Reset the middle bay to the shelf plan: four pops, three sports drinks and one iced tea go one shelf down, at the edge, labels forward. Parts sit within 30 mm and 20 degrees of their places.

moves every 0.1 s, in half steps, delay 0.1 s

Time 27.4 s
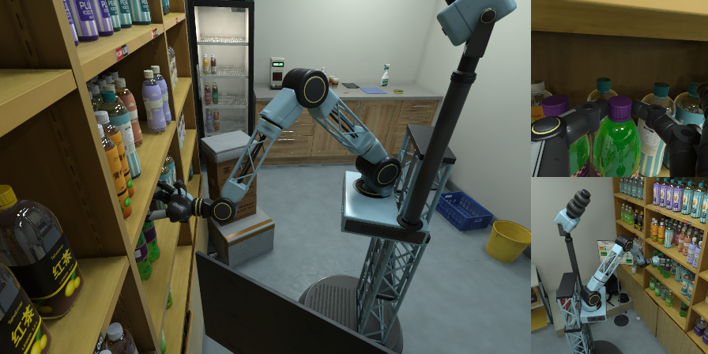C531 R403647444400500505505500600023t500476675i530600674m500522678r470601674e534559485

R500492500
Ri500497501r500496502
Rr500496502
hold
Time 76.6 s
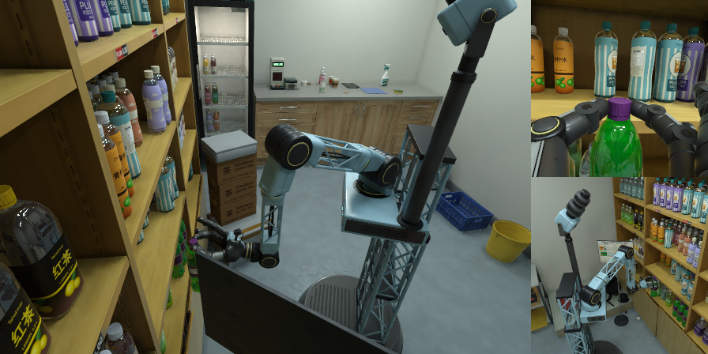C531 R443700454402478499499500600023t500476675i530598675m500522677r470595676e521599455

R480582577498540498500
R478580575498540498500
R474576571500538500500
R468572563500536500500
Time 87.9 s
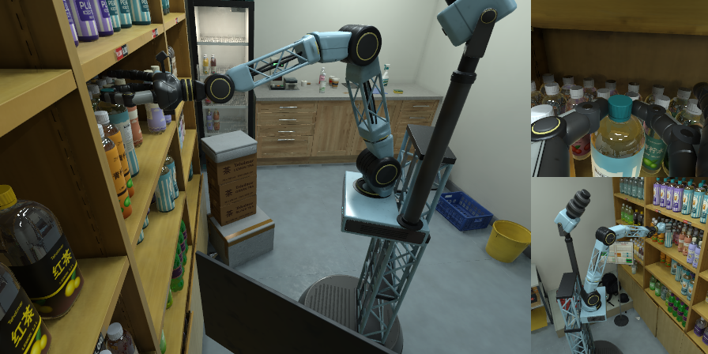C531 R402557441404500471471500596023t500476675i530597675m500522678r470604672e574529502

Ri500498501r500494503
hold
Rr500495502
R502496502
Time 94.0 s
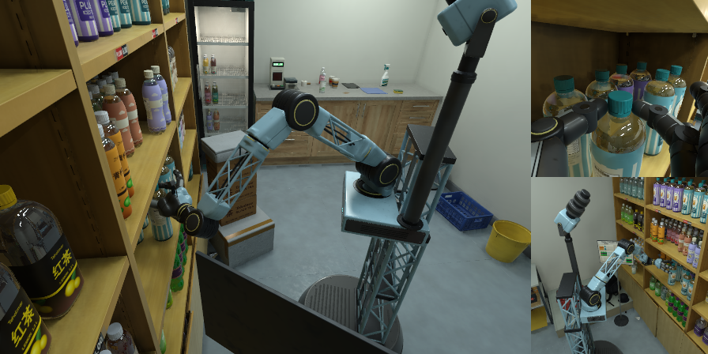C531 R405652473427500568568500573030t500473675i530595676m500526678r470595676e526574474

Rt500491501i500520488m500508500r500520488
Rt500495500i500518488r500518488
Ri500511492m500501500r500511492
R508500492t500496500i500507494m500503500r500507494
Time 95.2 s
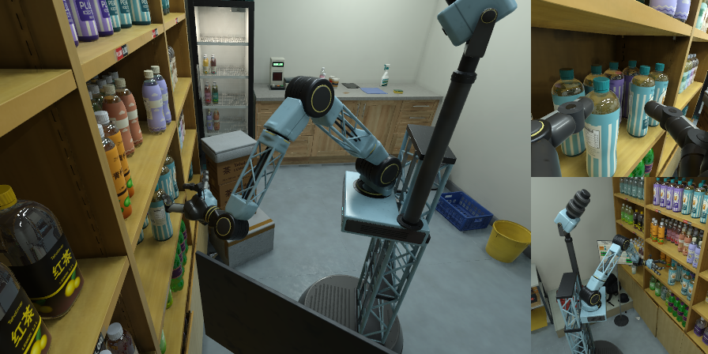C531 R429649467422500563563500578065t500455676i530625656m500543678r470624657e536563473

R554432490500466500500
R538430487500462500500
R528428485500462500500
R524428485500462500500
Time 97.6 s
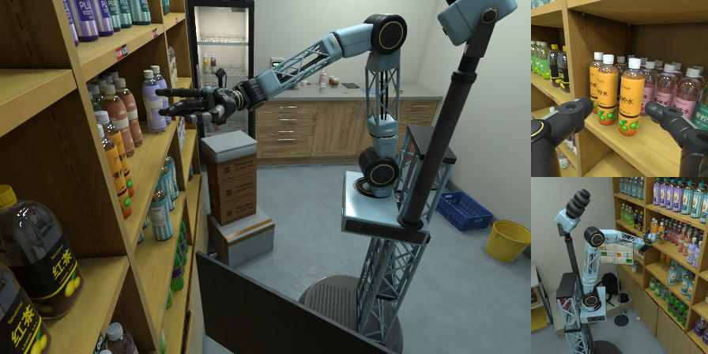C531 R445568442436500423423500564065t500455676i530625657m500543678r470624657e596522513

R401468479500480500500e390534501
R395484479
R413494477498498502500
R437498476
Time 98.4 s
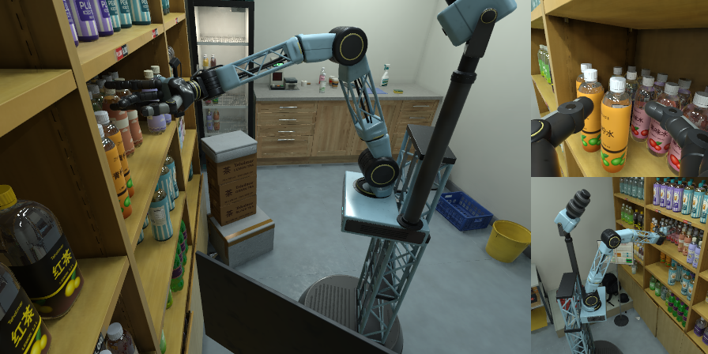C531 R420563435446500416416499554065t500455676i530625657m500543678r470624657e567531513

hold
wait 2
R500500500
R498500500
hold
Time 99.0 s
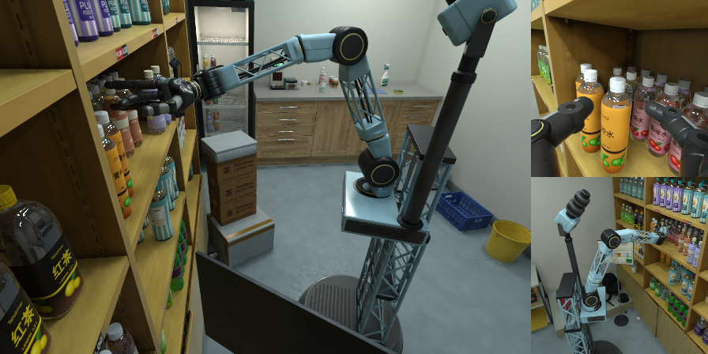C531 R420563435445500416416499555065t500455676i530625657m500543678r470624657e567531513

hold
hold
R492500488500496500500t500502500m500498500
R481502473500494500500t500505500m500495500
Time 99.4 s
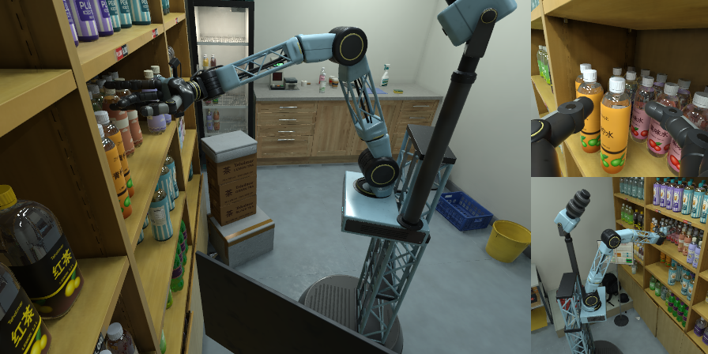C531 R419563435445500416416499555065t500455676i530625657m500543678r470624657e567531513

R467502453500490498500
R462500443500488498500t500505500m500495500
R464498439498490500500t500505500m500495500
R468500443t500505500m500495500
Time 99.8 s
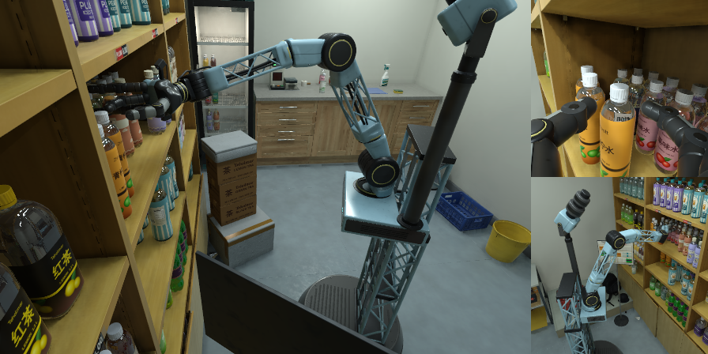C531 R413563425452501412412500548055t500459676i530625657m500538678r470624657e558536511

R475500455t500505500m500495500
R483498467500500500500t500505500m500495500
R490498484t500505500m500495500
Rt500505500m500495500
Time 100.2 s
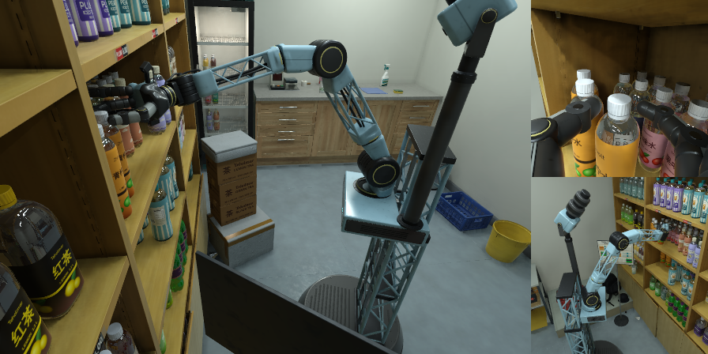C531 R408563416453500412412500547043t500465676i530625657m500532678r470624657e551541508

Rt500505500m500495500
Rt500505500m500495500
Rt500505500m500496500
Rt500505500m500495500
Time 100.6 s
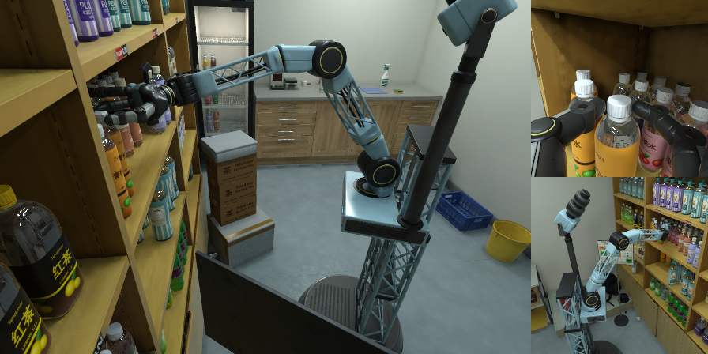C531 R408563416453500412412500547032t500471676i530625657m500526678r470624657e550541508

Rt500504500m500496500
Rt500499500m500499500
Rt500508497i500498502m500486495r500497503
Rt500518493i500495505m500472488r500495505
Rt500525490i500492507m500463482r500493506
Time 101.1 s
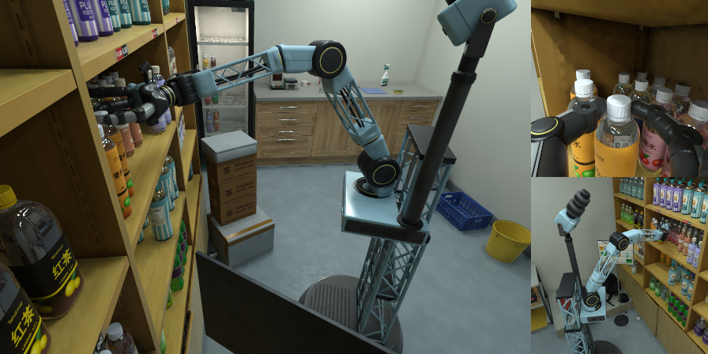C531 R408563416453500412412500547025t500474675i530624658m500522678r470623658e550541508

Ri500492507m500465482r500492506
R500496500t500525490i500492506m500464482r500492506
R500494500i500492506r500492506
R502488500i500493505r500492505
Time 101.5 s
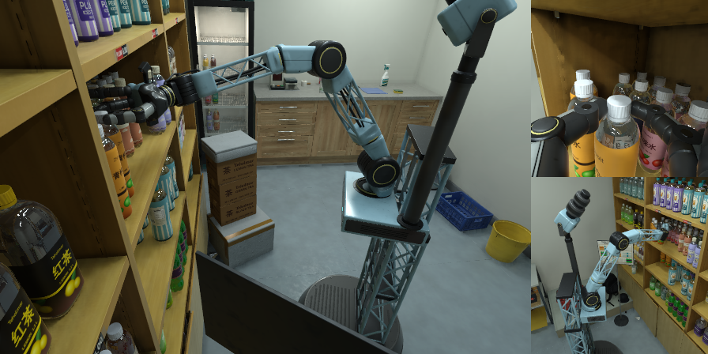C531 R408563416453500412412500547023t500475675i530614666m500521677r470614666e550541508

R502482502i500494504r500492505
Ri500497502r500492505
R502490502i500497501r500492505
R502494500
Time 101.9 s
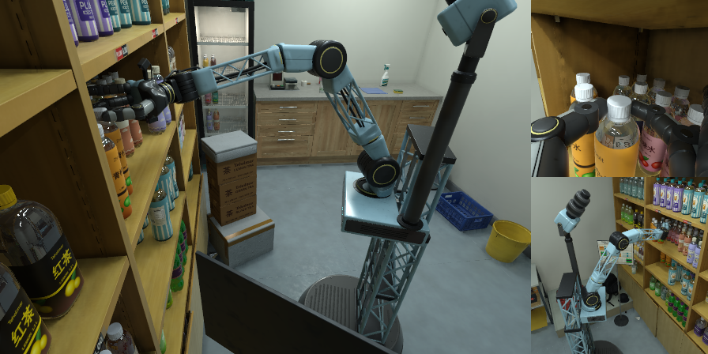C531 R408561416453501412412500547023t500475675i530607670m500521677r470604672e551541507

Ri500497502
Ri500493504
hold
Ri500497501
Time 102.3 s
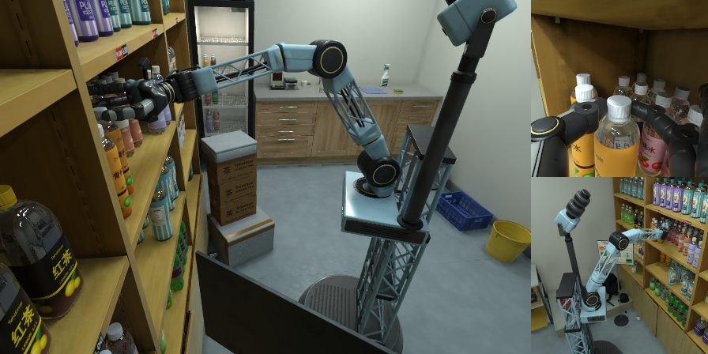C531 R408561416453500412412500547023t500475675i530602674m500521677r470599675e551541507

Ri500499500
Ri500498501
Ri500496501
hold
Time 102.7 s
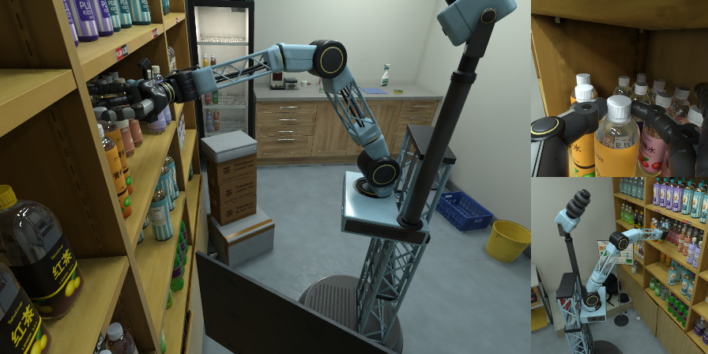C531 R408561416453500412412500547023t500475675i530598675m500521677r470599675e551541507

Ri500497501
hold
R504496502
R514496502
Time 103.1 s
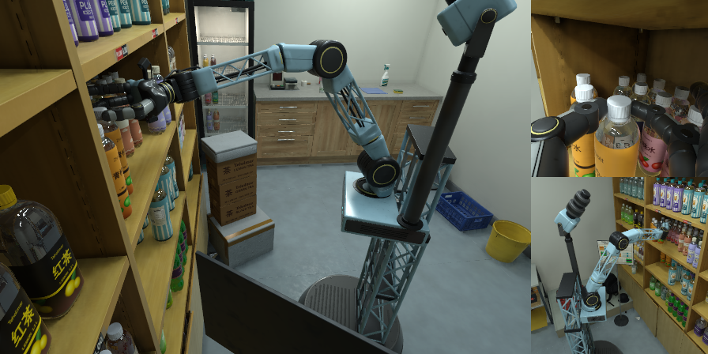C531 R408561416453500412412500547023t500475675i530595676m500521677r470599675e551541507

R528496505
R544496507
R558496508
R572498510
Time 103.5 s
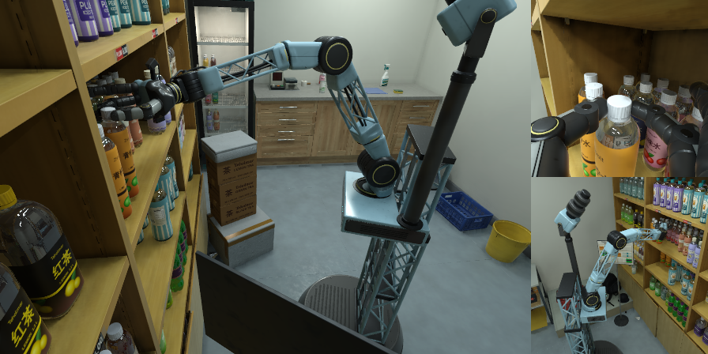C531 R414561417453500412412500547023t500475675i530594676m500521677r470599675e555538508

R586496511
R602496513
R608498511
R602508507
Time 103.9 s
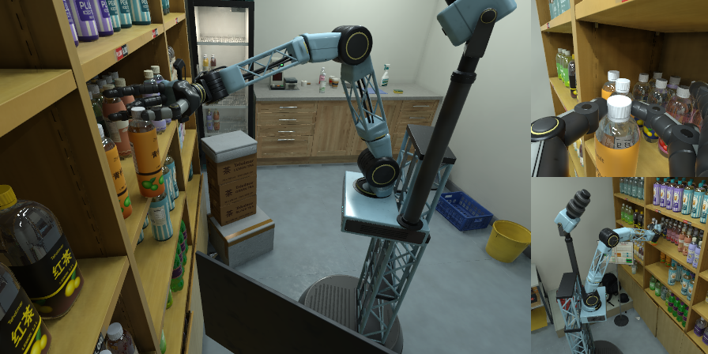C531 R432561419452500412412500548023t500475675i530594676m500521677r470599675e570530510

R588520503
R572536496
R560546488
R547560477
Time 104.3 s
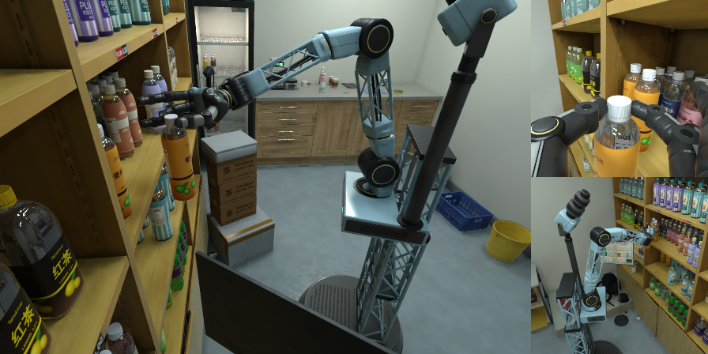C531 R449566419452500412412500548023t500475675i530594676m500521677r470599675e585525511

R533574469
R517588463
R509598458
R505602456
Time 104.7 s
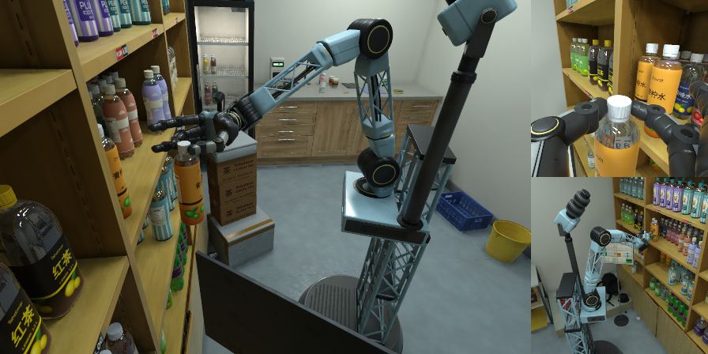C531 R455582412453500412412500547023t500475675i530594676m500521677r470599675e584525509

R507604456
R507602454
R507604454
R507604454e431536466
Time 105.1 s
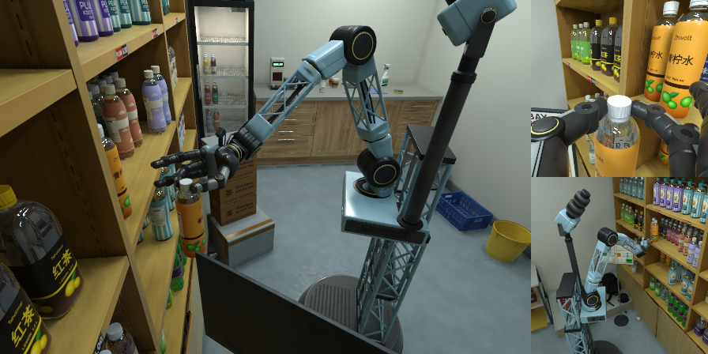C531 R456603403453500412412500547023t500475675i530594676m500521677r470599675e571530506

R507604456e431540462
R507604454
R505602456
R499596460
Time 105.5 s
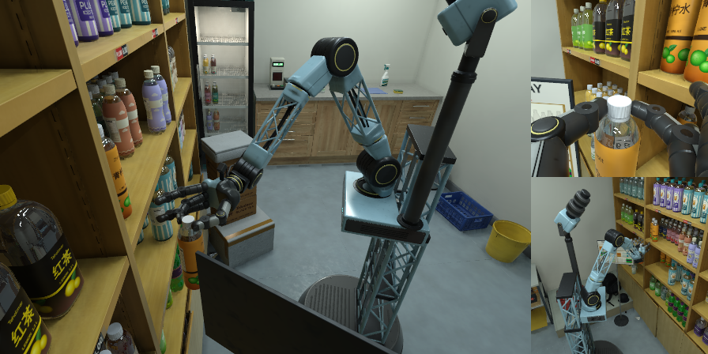C531 R457625393453500412412500547023t500475675i530594676m500521677r470599675e557538499

R491586462
R475574465
R461562469
R445550472e449554470
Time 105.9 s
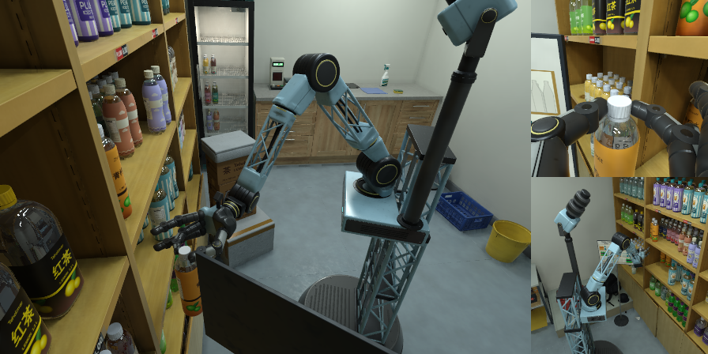C531 R454642386453500412412500547023t500475675i530594676m500521677r470599675e543549493

R433538478
R419526481
R408516487500502500500
R408508491
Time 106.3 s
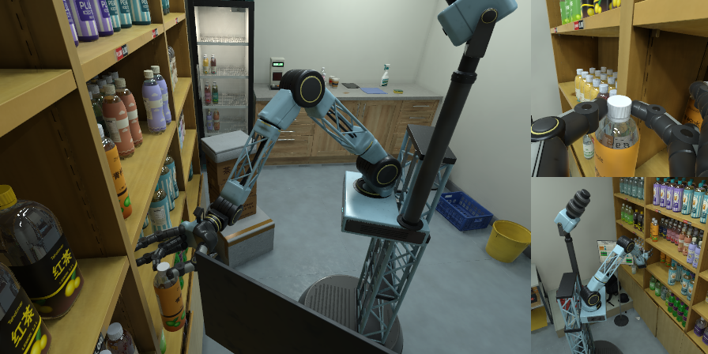C531 R439650381453500411411500547023t500475675i530594676m500521677r470599675e532561489

R416504491
R430502494
R444502498
R458502499e484524490
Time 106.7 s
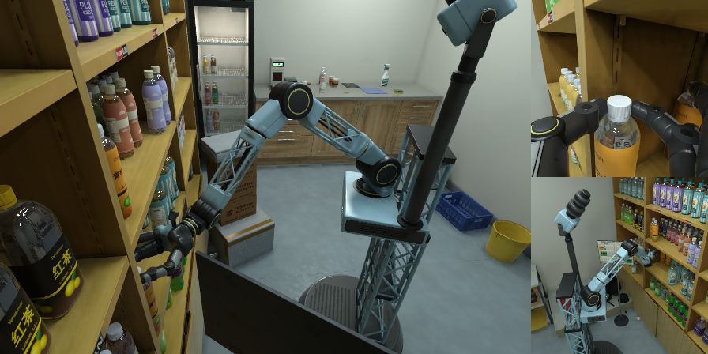C531 R423653379453500412412500547023t500475675i530594676m500521677r470599675e524570488

R472504499
R488504500
R498508502
R502508504
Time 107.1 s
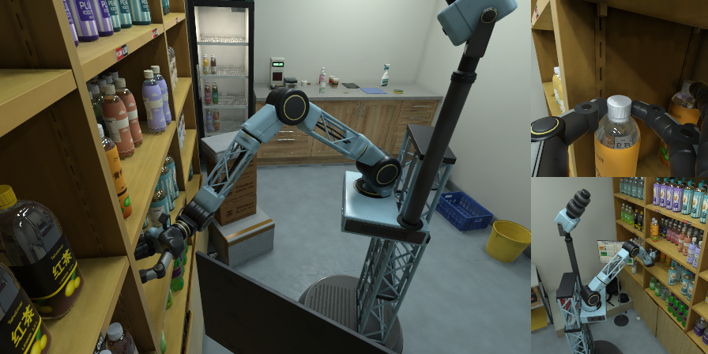C531 R418654378453500412412500547023t500475675i530594676m500521677r470599675e521575486

R502508500
R500504500
R500504502
hold
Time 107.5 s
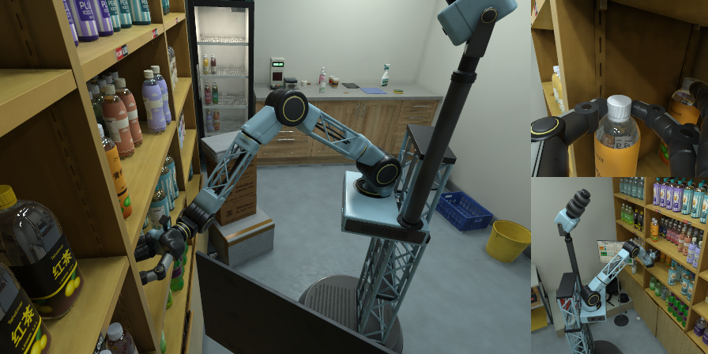C531 R418656378453500412412500547023t500475675i530594676m500521677r470599675e520576486

hold
R502504502t500522492m500467485
R502508502t500510497m500484495
Rt500499500m500499500
R500508502500500500500m500501500
hold
R500502500t500500499m500500499
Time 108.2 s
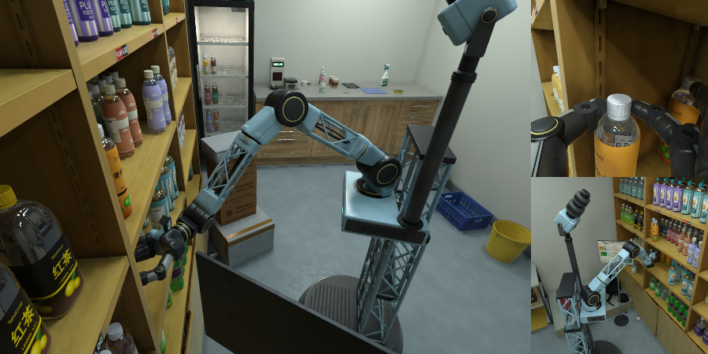C531 R418656378453499412412500547027t500473676i530594676m500523678r470599675e520576486

Rt500499499m500501499
Rt500494500i500506497m500506500r500505497
Rt500489500i500516491m500511500r500514491
R502500502t500491501i500517491r500519487
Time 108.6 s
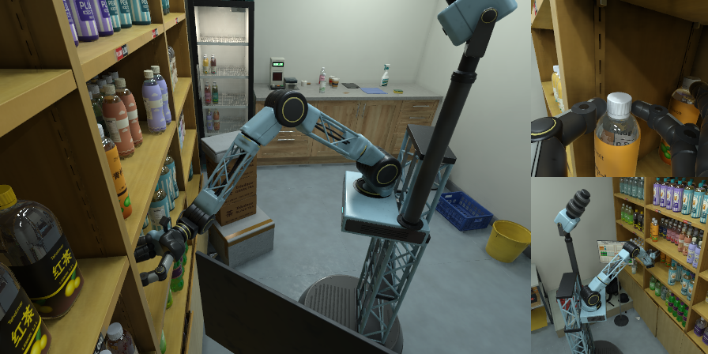C531 R418657378453500412412500547031t500471675i530595676m500526677r470600674e520576486

Rt500495500i500516490m500505500r500515489
Rt500499500i500514490r500512491
R506498510t500496500i500512491m500504500r500507494
R513498524t500493500m500507500r500504496
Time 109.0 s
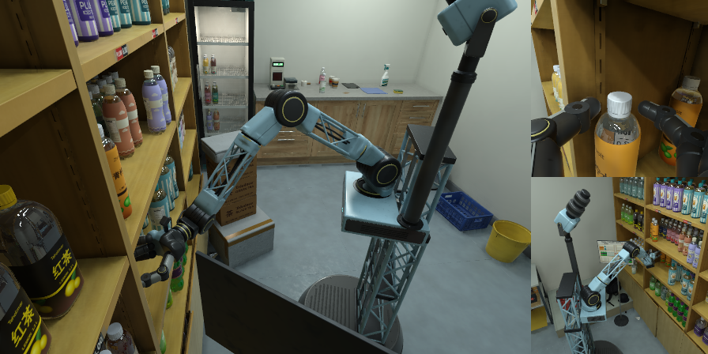C531 R418657379453500412412500547048t500463675i530616664m500534678r470620661e520576486

R525498539t500491500i500504497m500509500r500501499
R537500545r500503497
R561500540r500503497
R585500531i500501499r500505496e534454511
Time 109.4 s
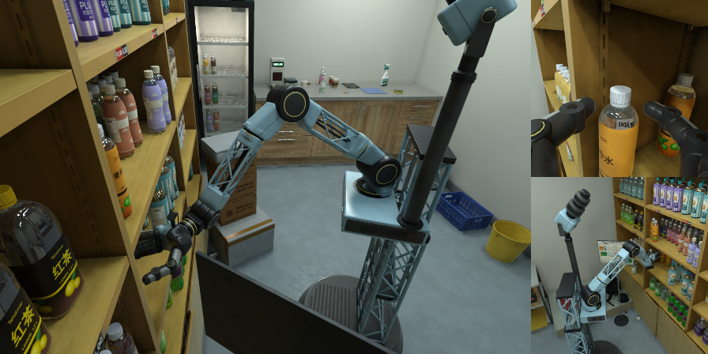C531 R423657385452500412412500548063t500456675i530624658m500542678r470621661e522572490

R603494523500500502500r500503497
R608486517
R595464521500504500500i500502498r500505496
R581440525500508500500r500505496
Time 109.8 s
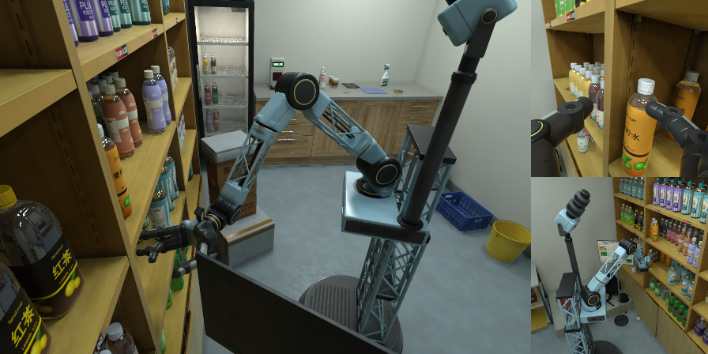C531 R442656390452499412412499548066t500454675i530623659m500544678r470620661e530562492

R561414526500512500500
R541400527500514500500e596416515
R521390529500516500500e600420515
R509388528500516500500i500503497e600430517
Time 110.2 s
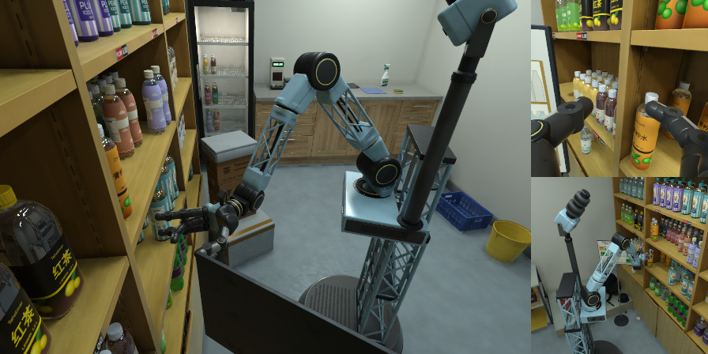C531 R454641396445500417417499555066t500454675i530623659m500544678r470624658e546546495

R499388528500518500500
R491388526500518500500
R489388524500518500500
R487388526500518500500
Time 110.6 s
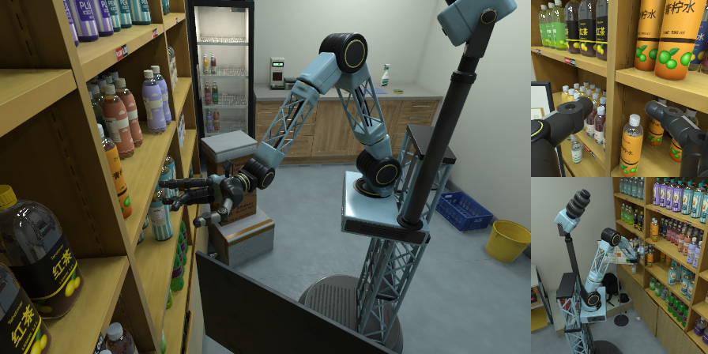C531 R454618402435500424424500565066t500454675i530622659m500544678r470624657e565534499

R485388526500518500500
R483388523500518500500
R481392519500518500500
R477394517500518500500
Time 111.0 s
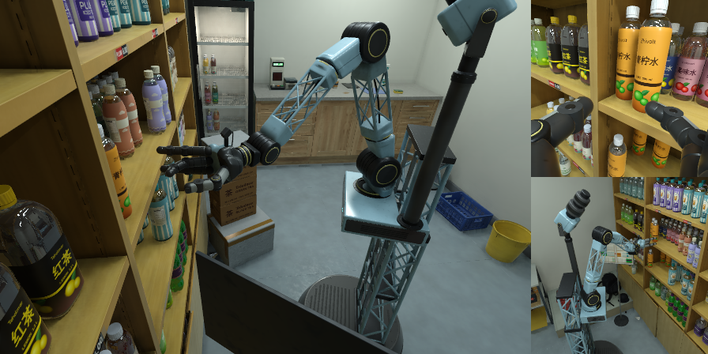C531 R451596407426500432432500574066t500454675i530622659m500544678r470624657e581526502

R472398513500518500500
R466400509500516500500
R456410501500514500500
R448424492502514500500
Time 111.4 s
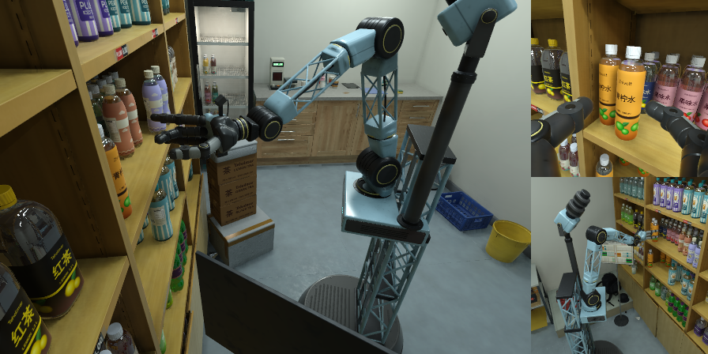C531 R445575410419500441441500581066t500454675i530622659m500544678r470624657e591523504

R448448484
R457472481500506500500
R472490487
hold
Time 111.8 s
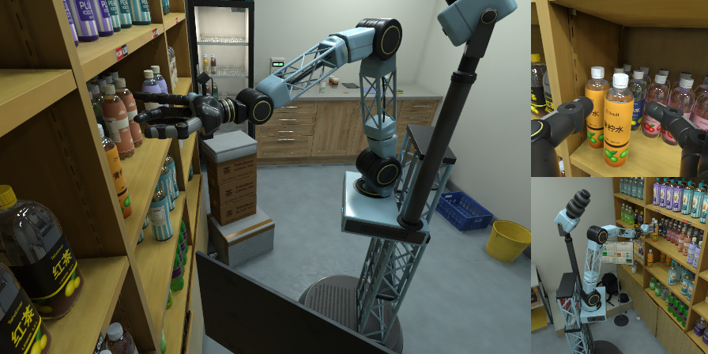C531 R435563407415500447447499585066t500454675i530622659m500544678r470624657e587525502

hold
hold
hold
R486500492t500502501i500502498m500498501
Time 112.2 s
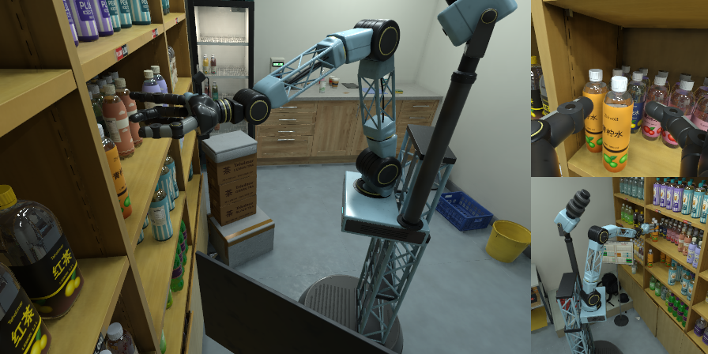C531 R434563407415500447447500585066t500454675i530622659m500544678r470624657e586525501

R473498483t500505501m500495501
R453500471m500495500
R441500464t500505500i500503497m500495500e447522470
R439500462t500505500m500495500e445526466
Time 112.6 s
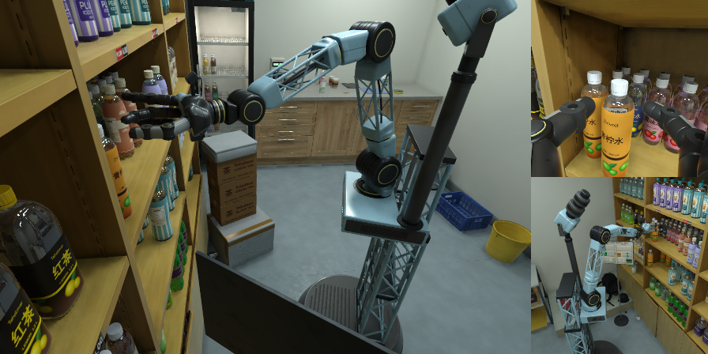C531 R429563403415500447447499585059t500458676i530621660m500540678r470624657e581527499

R445498464t500505500m500495500e449524470
R455500475498500500500t500505500m500495500e459522477
R469498481t500506500m500495500
R484500490t500506500m500495500
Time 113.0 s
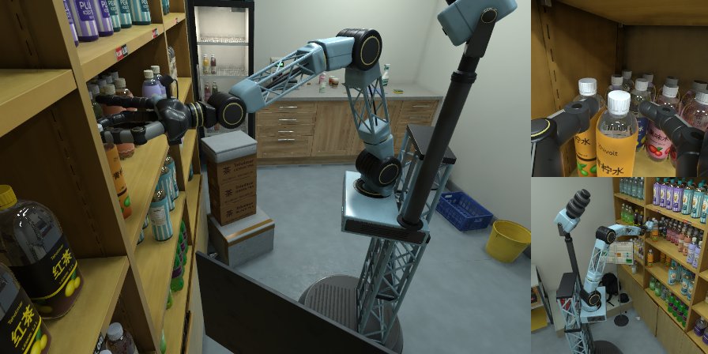C531 R417562396415500447447500585048t500463676i530621660m500534678r470624657e571532493

Rt500506500m500495500
Rt500506500m500495500
Rt500506500m500495500
Rt500506500m500495500
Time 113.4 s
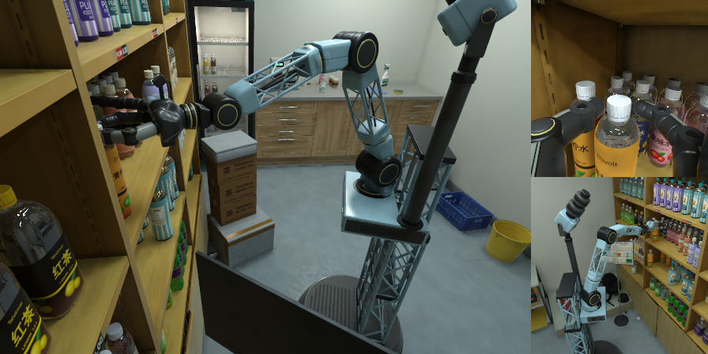C531 R415562395415500447447500585035t500470676i530621660m500528678r470624657e569533492

Rt500506500m500495500
Rt500500499m500495500
Rt500505498i500503497m500492497
Rt500515494i500500499m500478491r500497503
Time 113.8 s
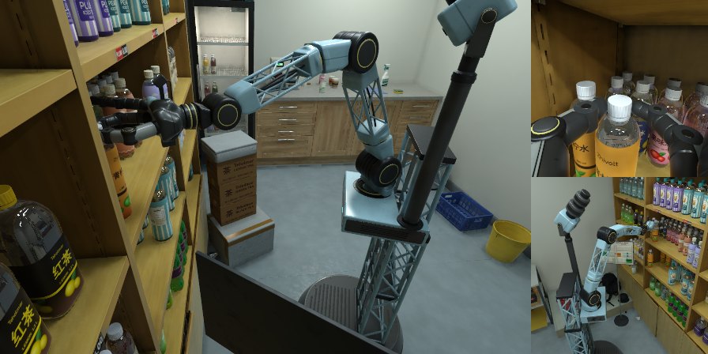C531 R415562395415500447447500585028t500473676i530621660m500524679r470624657e569533492

Rt500525490i500497503m500467484r500493506
Rt500527489i500494504m500464482r500493506
Ri500494504r500492506
R500496500t500525490i500493505r500492506
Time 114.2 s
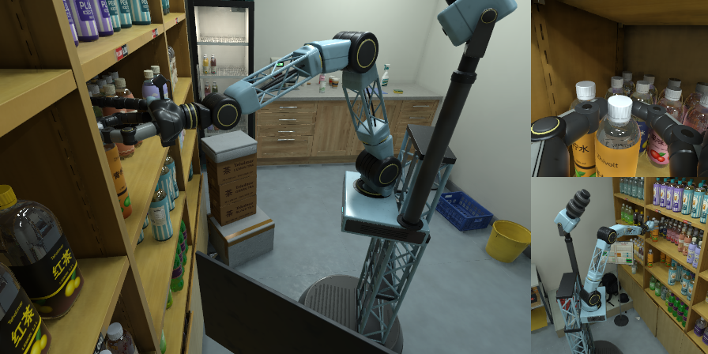C531 R415562395415500447447500585023t500476675i530614666m500522677r470618663e569533492

R500494500i500492505r500492506
R502488502i500492505r500492505
R502482502i500493504r500493504
R502482502i500493504r500495503
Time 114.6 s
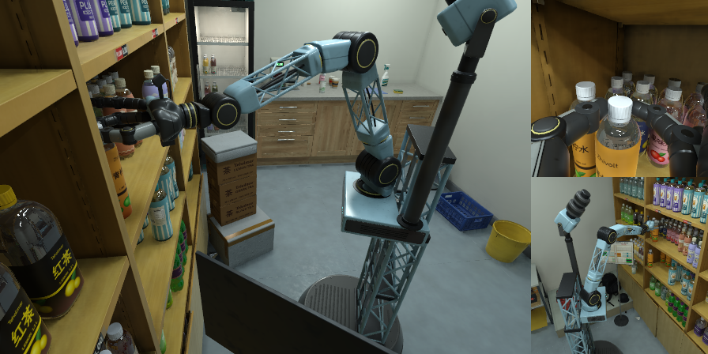C531 R415562395415500447447500585023t500476675i530605671m500522677r470608670e569533492

Rr500494503
R502494500i500496502r500494503
hold
Ri500498501r500495502
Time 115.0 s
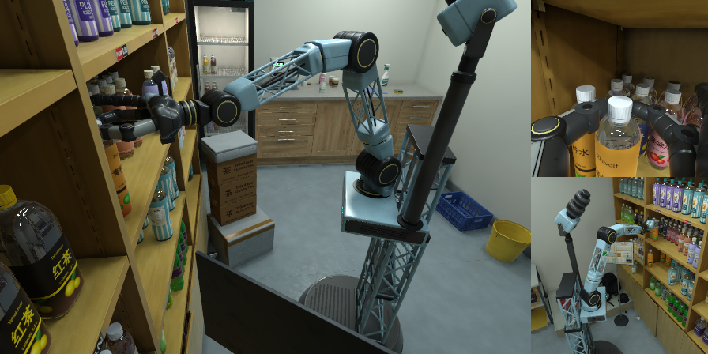C531 R415560395415500447447500585023t500476675i530599675m500522677r470601674e569533492

R502496502i500497501r500495502
hold
R502496502
Ri500498500r500498501
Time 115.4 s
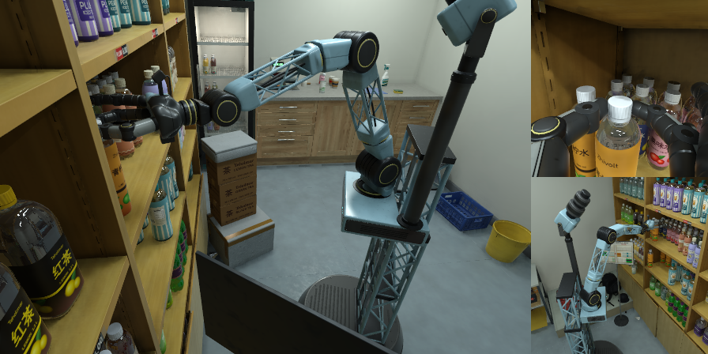C531 R415560395415500447447500585023t500476675i530596676m500522677r470596676e569533492

R502494502
R502496502
hold
hold
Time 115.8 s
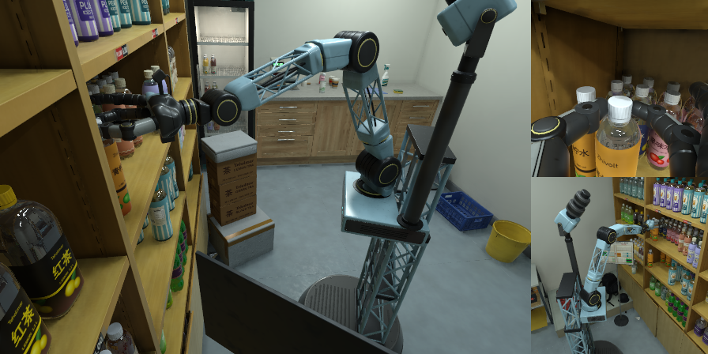C531 R415560395415500447447500585023t500476675i530594676m500522677r470594676e569533492

R512496502
R524496505
R542494507
R554494508
